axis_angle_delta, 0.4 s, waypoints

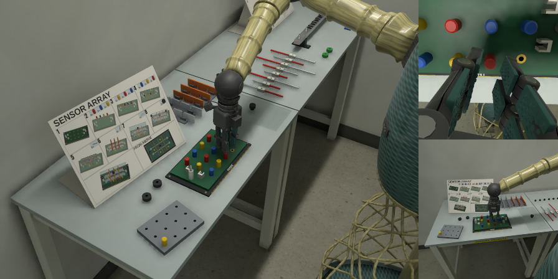R 653 -100 87, 0 1 -100, -62 -79 -1, 24. Camera 549 1049 1058, 11 -76 -64, -99 -15 1

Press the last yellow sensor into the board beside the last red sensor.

position: 2.3 6.9 3.4; rotation: 0.06 0.02 1.00 0.5
